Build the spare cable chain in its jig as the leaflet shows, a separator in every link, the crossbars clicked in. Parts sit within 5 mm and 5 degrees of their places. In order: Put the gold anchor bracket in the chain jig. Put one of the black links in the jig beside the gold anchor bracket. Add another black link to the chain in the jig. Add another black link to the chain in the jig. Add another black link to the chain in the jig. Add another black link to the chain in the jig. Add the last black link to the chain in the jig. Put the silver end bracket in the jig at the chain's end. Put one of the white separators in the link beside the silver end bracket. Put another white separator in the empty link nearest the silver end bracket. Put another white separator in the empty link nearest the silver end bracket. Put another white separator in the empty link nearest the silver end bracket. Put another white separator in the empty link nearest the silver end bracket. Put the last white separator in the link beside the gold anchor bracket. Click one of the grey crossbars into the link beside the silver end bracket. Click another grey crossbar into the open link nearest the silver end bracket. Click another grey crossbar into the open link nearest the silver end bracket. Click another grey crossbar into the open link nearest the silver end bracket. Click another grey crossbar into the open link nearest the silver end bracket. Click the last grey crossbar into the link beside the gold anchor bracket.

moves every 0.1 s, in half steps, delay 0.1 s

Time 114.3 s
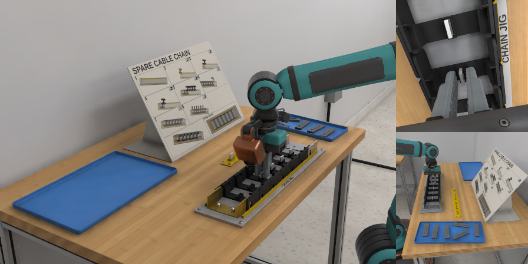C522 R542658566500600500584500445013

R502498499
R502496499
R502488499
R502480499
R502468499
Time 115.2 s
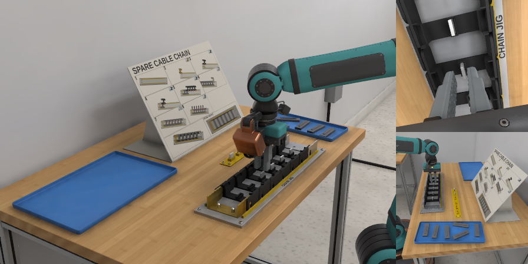C522 R542653567500600500584500446016

R473482601
R472494611
R470496615503502501500
R470500615
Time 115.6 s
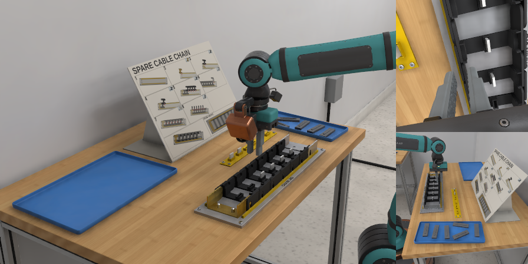C522 R537649583500600499584499445016

R471502612
R474514609
R476526598
R483536569
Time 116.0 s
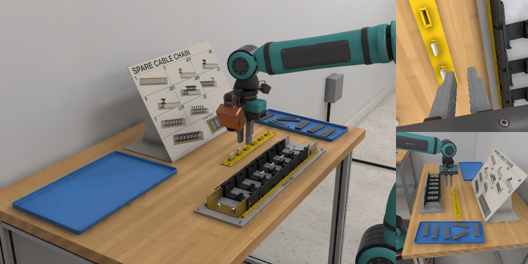C522 R532649602500600499583500445016

R491536537
R498524511
R501510502
hold
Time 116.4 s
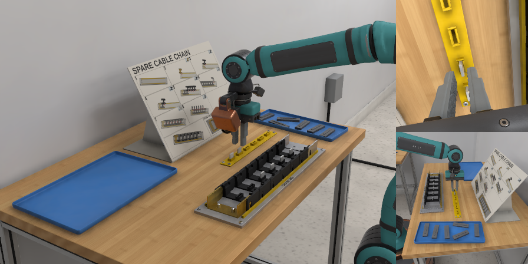C522 R530655611500600500583500445016

hold
R502506499
R502514499
R502522499
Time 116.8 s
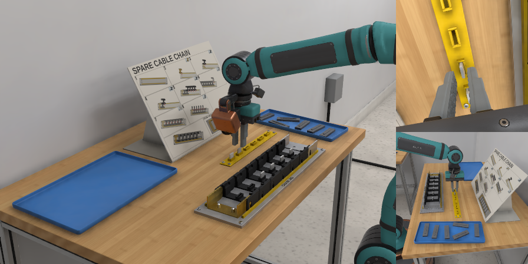C522 R530656611500600500583500445016

R502524499
R502518499
R502510499
hold
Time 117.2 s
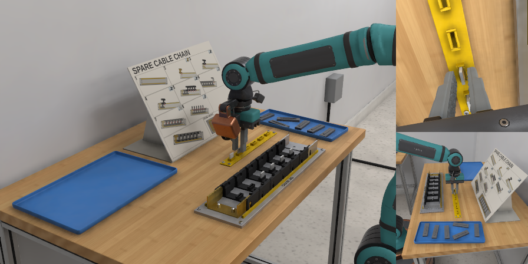C522 R530660611500600500583500445016

R502500499
R502498499500502500484
hold
hold
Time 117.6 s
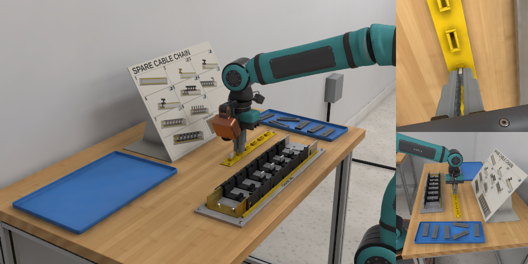C522 R530660611500600500583500444003

hold
R502494499
R502486499
R502472499
R502460499
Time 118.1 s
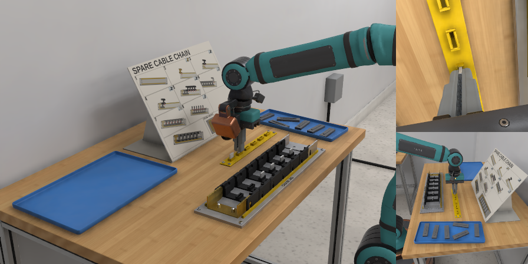C522 R530659611500600500583500444003

R503452486
R504444463
R506448431
R509462402
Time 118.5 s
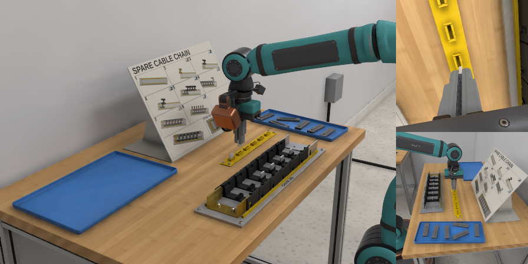C522 R530651608500600501583500444003

R508480383498498501500
R510492375
R509496373
R509498374
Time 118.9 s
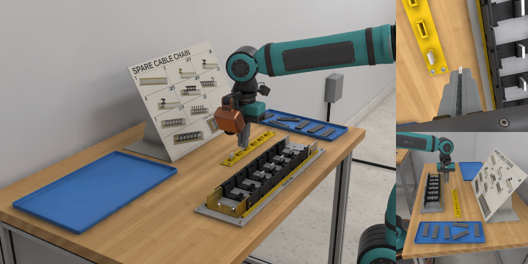C522 R531648589500600501583501445003

R509500374
R509500374
R510508378
R508522386
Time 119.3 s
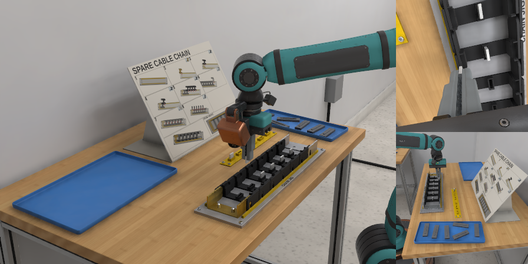C522 R532648570500600501583501445003

R508534411
R505540446
R503534479
hold
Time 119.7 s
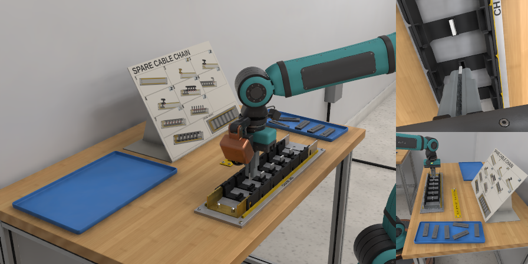C522 R533653554500600500583500445003

hold
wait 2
R501502497
R501504497500498500500
R501506497
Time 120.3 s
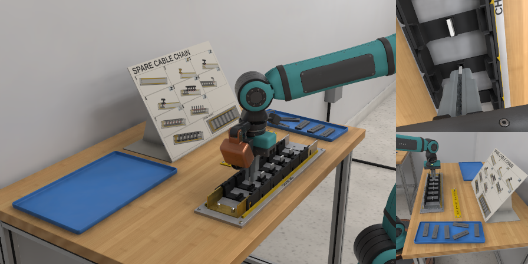C522 R533655554500600500583500445003

R502508499
R502510499
R502512499
R502512499
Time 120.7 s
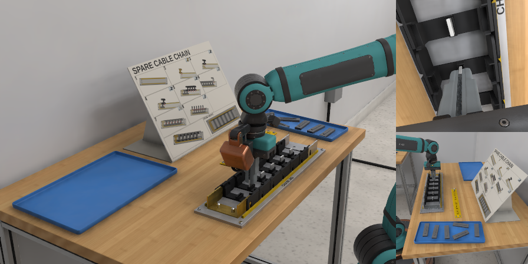C522 R533657554500600500584500445003

R502510499
hold
R502502499
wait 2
R502502499500500500513
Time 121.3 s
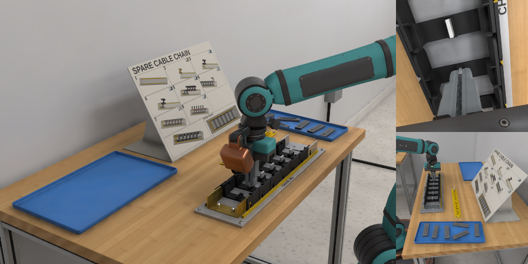C522 R533658554500600500584500445003

hold
hold
hold
R502494499
R502484499
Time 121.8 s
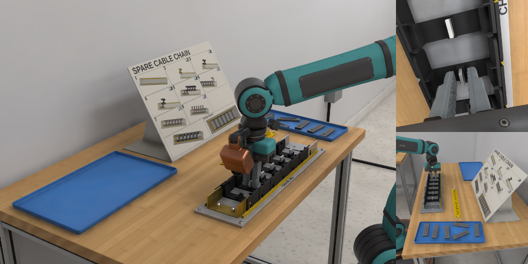C522 R533659554500600500584500445016

R502472499
R502462499
R499456513
R493454540
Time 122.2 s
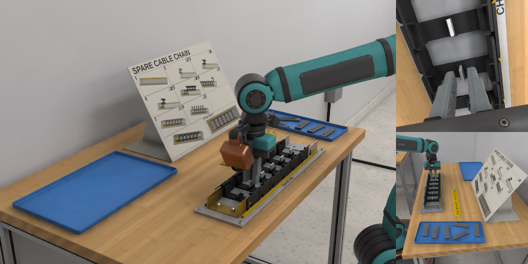C522 R533656554500600500584500445016

R486462574
R481476599
R478490612502502499500
R476496621
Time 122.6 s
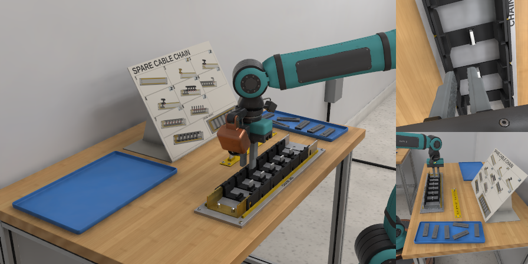C522 R532649562500600499584500445016

R476498624
R476500624
R478508618
R479518613
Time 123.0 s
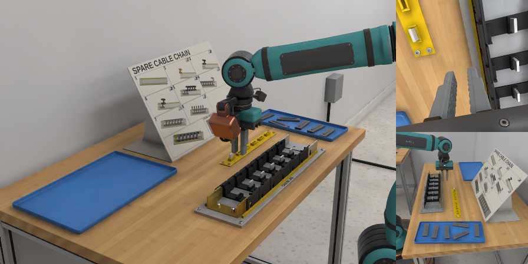C522 R527649584500600499583499445016

R483530590
R491536559
R496532527
hold
